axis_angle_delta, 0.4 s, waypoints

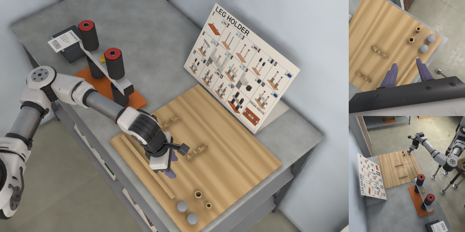R 682 -176 943, 23 -24 -94, -74 -68 -1, 48. Camera 324 -583 2039, 37 41 -83, 74 -67 0

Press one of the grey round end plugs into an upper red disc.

position: -3.2 -13.1 -9.1; rotation: -0.32 0.07 -0.95 1.3
